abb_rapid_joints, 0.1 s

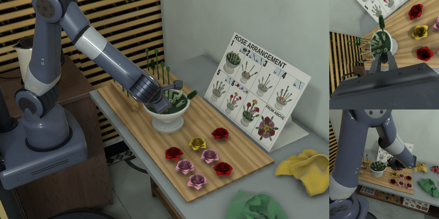R joints 48 29 102 53 66 -75, 432 -169 1039, 51 52 -68, 11 -83 -55, 21. Torso joints 543. Base. Camera -77 -1223 1841, 35 73 -58, 88 -47 -6
MoveAbsJ [48.0,28.6,101.8,53.1,65.9,-74.9], vmax, fine, tool0;
g_MoveTo 20.9;
Set_torso [543.4];
Set_base [0.0,0.0,0.0];

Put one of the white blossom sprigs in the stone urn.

MoveAbsJ [47.7,28.8,102.1,53.3,65.5,-75.1], vmax, fine, tool0;
g_MoveTo 0.0;
Set_base [0.1,0.0,0.0];
